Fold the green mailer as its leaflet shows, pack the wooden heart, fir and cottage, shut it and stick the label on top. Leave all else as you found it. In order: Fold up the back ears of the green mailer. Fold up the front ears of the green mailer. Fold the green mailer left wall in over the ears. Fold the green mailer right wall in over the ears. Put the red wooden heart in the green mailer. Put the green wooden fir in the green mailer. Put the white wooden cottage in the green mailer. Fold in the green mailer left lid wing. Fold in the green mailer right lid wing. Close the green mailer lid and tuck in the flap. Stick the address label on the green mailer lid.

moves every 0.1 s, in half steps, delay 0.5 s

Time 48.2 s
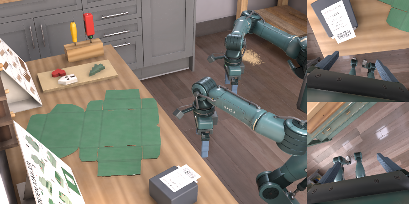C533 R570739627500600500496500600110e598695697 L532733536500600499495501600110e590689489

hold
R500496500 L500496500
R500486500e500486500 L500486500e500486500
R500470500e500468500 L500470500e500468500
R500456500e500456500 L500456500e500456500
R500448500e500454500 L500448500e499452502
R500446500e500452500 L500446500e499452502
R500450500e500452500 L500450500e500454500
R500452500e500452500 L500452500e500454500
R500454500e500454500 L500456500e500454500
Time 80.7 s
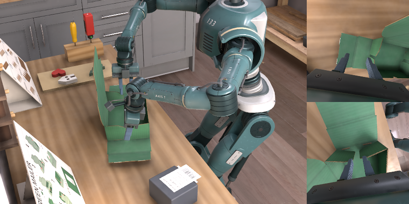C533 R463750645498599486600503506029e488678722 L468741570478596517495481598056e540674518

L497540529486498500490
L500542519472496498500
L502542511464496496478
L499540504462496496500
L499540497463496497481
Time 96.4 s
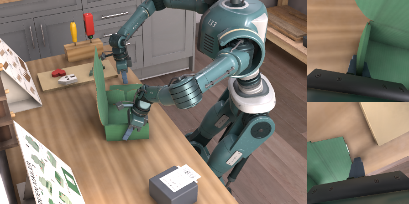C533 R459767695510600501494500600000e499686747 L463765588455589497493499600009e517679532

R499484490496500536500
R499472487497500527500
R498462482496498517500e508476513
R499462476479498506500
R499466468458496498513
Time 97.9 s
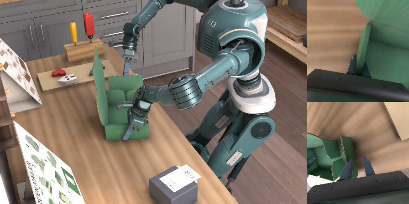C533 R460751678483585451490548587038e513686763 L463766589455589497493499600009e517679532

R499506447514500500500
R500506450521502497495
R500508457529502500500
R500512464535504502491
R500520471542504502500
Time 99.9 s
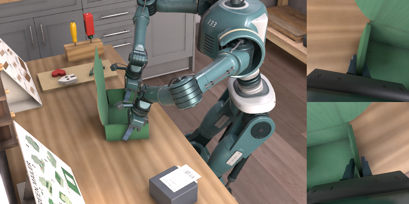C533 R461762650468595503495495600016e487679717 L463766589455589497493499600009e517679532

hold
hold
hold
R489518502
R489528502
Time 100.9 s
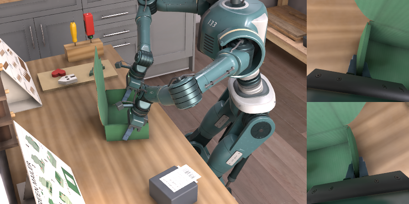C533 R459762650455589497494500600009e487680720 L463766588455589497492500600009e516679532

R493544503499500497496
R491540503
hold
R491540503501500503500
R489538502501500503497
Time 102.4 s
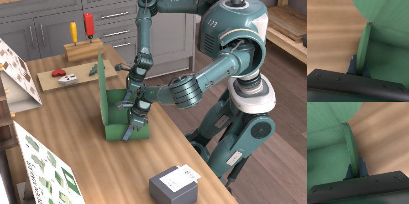C533 R459765650456590497494500600009e487681719 L463766588456590497492500600009e517679532

R444506472499448502500 L554504519502448501500
R456506476498460503500 L541504518502460501500e475516527
R469504482498474503500 L527504513500472500500
R481506490498486503500 L516504505500486500500
L507504500
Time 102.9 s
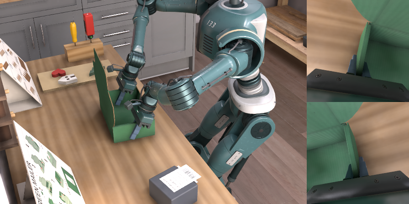C533 R448765647459590482461501592009e488679721 L473765590459589482460500592009e513683536

L503504499
hold
R500500500500500500500 L500500500500500500500
hold
R498500499
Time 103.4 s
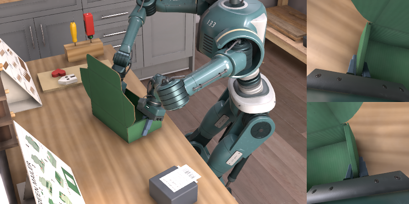C533 R441765641466590472437501578009e487680718 L481765593465589472437500577009e508685541

hold
hold
R497502501499500502523 L500502500500500500523
R496502502
R496504502496502502500 L500502500
R496508502
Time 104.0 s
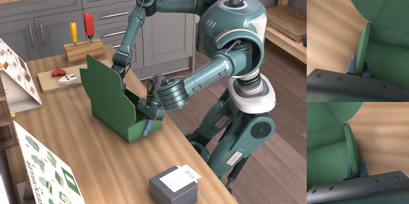C533 R441765641466590472437500578009e487680718 L481765593465589472437500577009e508685541

hold
hold
R498506503 L500500500
R496496502 L501492498
R497482501 L501480498501500503500
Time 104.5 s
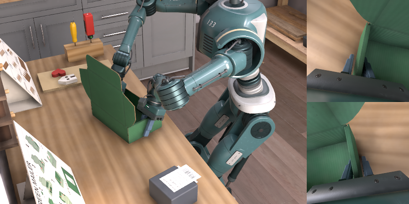C533 R441764641465589471438501578032e487680718 L481765593465589472437500577032e508685541

R499458497 L500456500
R501432498 L502434501500502500500
R504408501500500500500e501474513 L501410503e510448488
R516404505503502495500e511438517 L509404511503506492500e510442488
R548424525508510484500 L535420530513516477500
R578450542514518476500 L557448547520528463500
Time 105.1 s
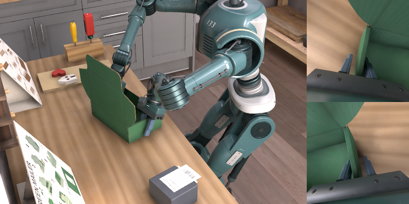C533 R440762642465589471438501578032e487677719 L481762593465589472437499577032e509683539

R599478553518524469500 L570474558524534456500
R605488560519526467500 L570486558523534458500
R607494559519526467500 L557494545518526466500
R602494556519524467500 L538496530514518476500
R579496543515518474500e510482514 L516500515
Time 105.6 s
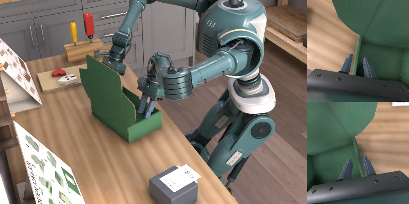C533 R447741645470593476442502581032e490663725 L486741597472594480443501582032e513672536

R553498528509512482500 L504502505502502497500
R526500515507508490500
R508502506
hold
hold
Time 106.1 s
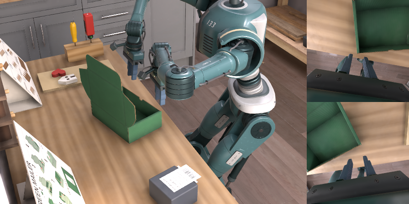C533 R474737660494600496462501592032e494657731 L500737609500600500465500594032e513673536

hold
hold
R502500501
R503498502
hold
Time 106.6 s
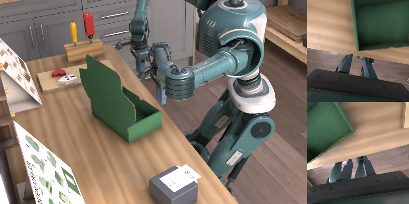C533 R479737662500600500466500594032e494656732 L500737609500600500465500594032e513673536

R500500500
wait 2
B500499502
B500495507
B500491514
L502500501 B500486521
B500482528
B501477535
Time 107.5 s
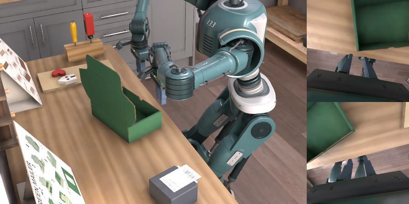C533 R479737663500600500466500594032e494656732 L500737609500600500465500594032e513673536

B501474540
B501470545
B501467550
B502465554
B502464556
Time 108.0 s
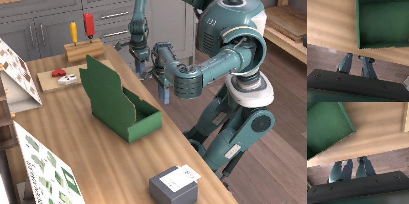C533 R478737662500600500458500591032e487656732 L504737611500600500457500590032e522673538

B502463558
B502462559
B502461559
B502462558
B502463557
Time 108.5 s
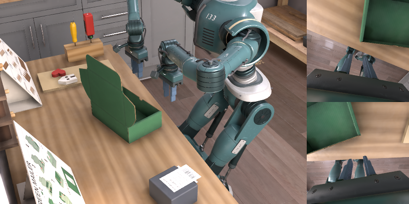C533 R475737661500600500442500581032e471656731 L510737615500600500441500581032e542673547

B501465554
B501467551
B501470547
B501473541
B501477536
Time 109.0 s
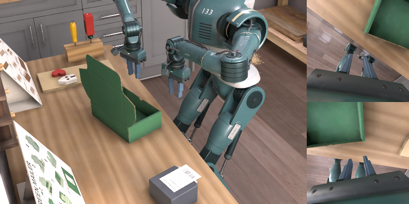C533 R472737658500600500426500567032e453656726 L516737621500600500425500566032e562673562

B501481529
B500485523
B500490516
B500495509
hold
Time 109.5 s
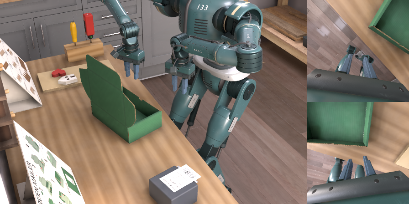C533 R470737656500600500416500554032e440656720 L520737626500600500415500553032e574673576

hold
hold
hold
R476500515501518498500 L490498472502506501500
R450500532501538498500 L478496440504512505468
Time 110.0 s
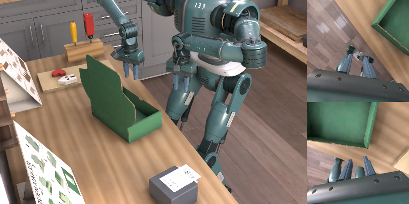C533 R469737655500600500413500549032e436656717 L521737628500600500412500548032e578673581

R426500547502554497500 L467494411507518507500
R413500555503564495500 L464492395509522508500
R405500560502570494500e488504588 L461492385508522510500
R404500559502572497500 L459492384508524510500
R404500561502572497500 L450490388508522510500e488500499
R405502560503570495540 L444488393506518509500e469498499
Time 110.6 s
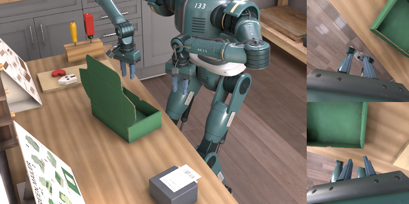C533 R462737659501600501423500564032e433657727 L518737620498600502416497554025e584674580

R404504559503570495540 L432484400506514509500e450500500
R405506557502570497540e501532560 L427484404506512509500e432504505
R408514556502570497540 L424484409506512509500e418502508
R410520556501568496533 L423486413506510509500
R418520551498560496500 L420492435503508507500
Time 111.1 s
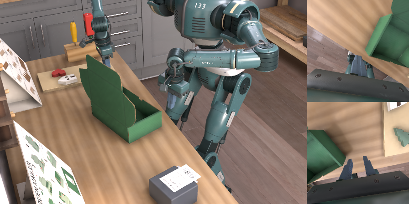C533 R437737675507600500478502598034e431659749 L506735590491599512428485568000e585675580

R430518545498554499500 L420502461502504504500
R430520545499554497500 L421506481501502503500
R420522548498560496500 L438508510
R411524554497566498500 L459508530
R406524558496570499500 L481504526
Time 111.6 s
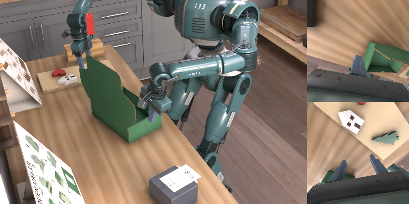C533 R412740690510599495541500591079e432666762 L487730565485597520437475573000e562676583

R410522556496568499500
R428518544498554499500 L499500502
R452512528500536500500
R477506513500518500500
R492502504
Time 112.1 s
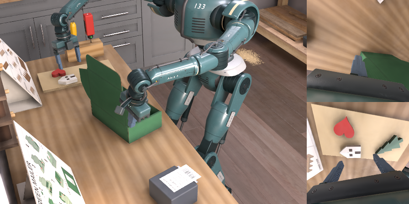C533 R391746703508599487583500556089e433671766 L472732565484596520439474574000e547678589

L500500500
hold
hold
hold
hold
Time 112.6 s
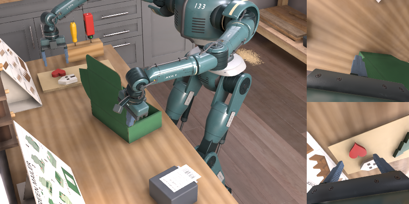C533 R377749712504598483597500522089e432674765 L471732565483597520438474574000e547678589

R501516498e497498493
R502534497
R502550497
R504556498
R501546498
R500532500
R500516500499500502500
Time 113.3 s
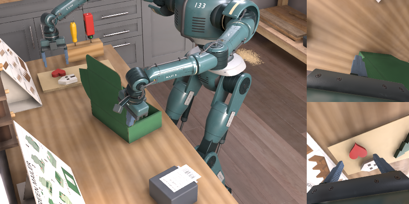C533 R377752711504599483597500523089e432674764 L471732565483597520439474574000e547677589

hold
hold
R499500502500500500464
hold
hold
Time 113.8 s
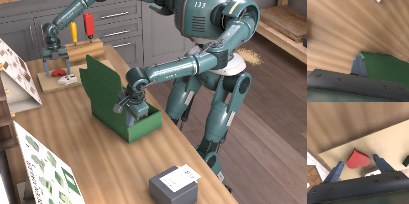C533 R378763711504598483597500523089e431679762 L471732565483597520439474574000e547678589

hold
hold
hold
hold
hold
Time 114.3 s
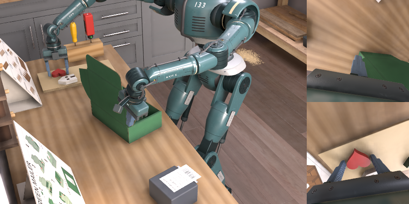C533 R378763711504598483597500523066e431679762 L471732565483597520439474574000e547678589

R501468498
R507438493
R534428467500496500500
R562442438501492498500
R581460421501488498500e502468497
R588474414500488500500e496472481
R592480412500488500500
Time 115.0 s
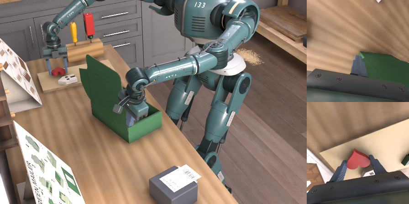C533 R378757710504598483597501523065e432676764 L471732565483597520439474574000e547678589

R593482410498488499500
R592480412498488499500
R592480412500488500500e493476442
R589480413500490500500
R591482409499490497500
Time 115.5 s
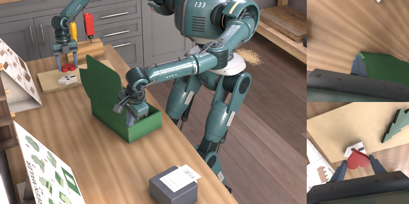C533 R399746691505599484595500532065e432669762 L471732565483597520439474574000e547677589

R590482411499488497500
R592484412500488500500
R590486408499488502500e510482408
R586490406500488500500e516486403
R583496404498488499500e522494397
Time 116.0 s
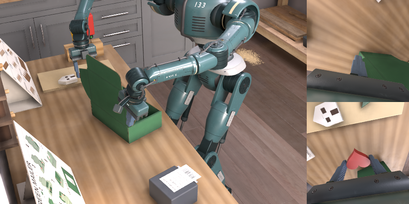C533 R423741667507599484591500542065e430663747 L471732565483597520439474574000e547678589

R581500403498488499500
R582500401500490500500
R584498402500490500500
R583500404497488501500
R580504404497488501500
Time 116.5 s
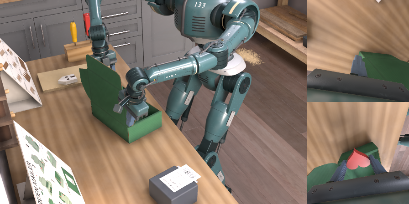C533 R447738642509599486586500552065e433660722 L471732565483597520439474574000e547677589

R573526412500490500500
R561554425500492500500
R536590457
R510612485497498501500e522564474
R497600501e511550491
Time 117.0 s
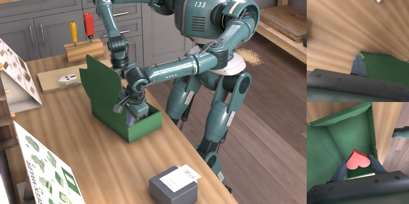C533 R470739617511598486580500560065e446664695 L471732565483597520439474574000e547677589

R496570502
R497542501
R499522502
R499508502
R500502500500500500511
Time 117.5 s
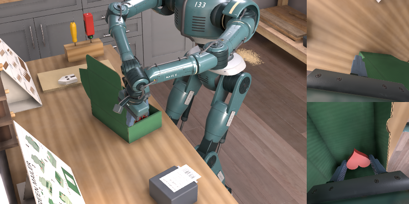C533 R479760606511598486577500563065e457679683 L471732565484597520439474574000e547677589

hold
hold
hold
hold
hold
hold
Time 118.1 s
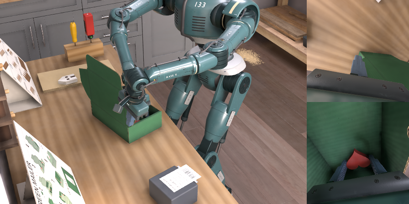C533 R478766606511598486577500563065e458683682 L471732565483597520439474574000e547677589

hold
R497470501
R497436501
R498400499
R497386508500496500500
R482400538502484501500
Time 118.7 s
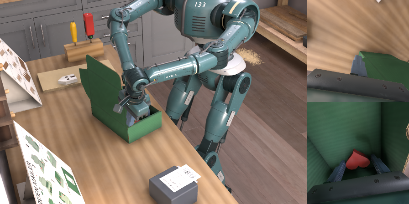C533 R479766606511598486577500563076e458683682 L471732565483597520439474574000e547677589

R464430572503470502500
R450464597503458502500
R444488609502452504500
R443502616502450504500e444484595
R441502619504450505500
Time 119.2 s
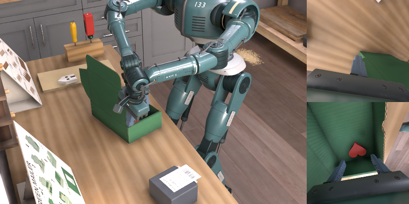C533 R478745608511598486576501565076e452668687 L472732565483596520439474574000e547677589

R442502617504450505500
R440502616504450505485
R440506616504450505500
R443510616505450503500
R442516617502450504500e489506608
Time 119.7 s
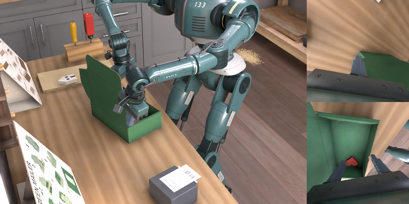C533 R464738635511599492544502590076e437662712 L471732565483597520439474574000e547678589

R441520614499450504500
R443522611499452504500
R442524613501452506500
R443524611499452504500
R443524611499450504500
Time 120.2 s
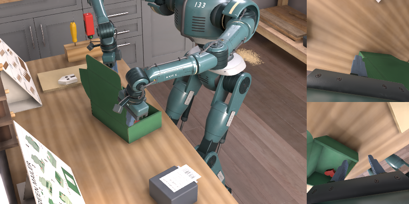C533 R448739665508600499500501600061e430663740 L471732565483596520439474574000e547677589

R444522609498450506500
R447522606497452505500
R455518586498462503500
R468514560501474503500
R483506529502486501500
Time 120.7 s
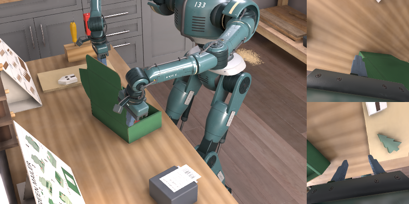C533 R432745695504600501457501590061e434670770 L471732565483596520439474574000e547677589

hold
R500500500
hold
hold
hold
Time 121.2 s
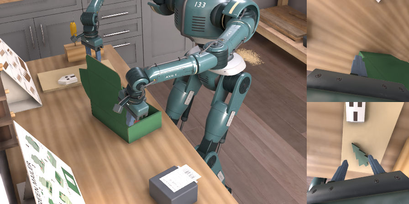C533 R420750718500600500429500571061e443675787 L471732565483597520439474574000e547677589

hold
R500514500
R498532499
R498548499
R498554499499502502500
R500548500
R500534500
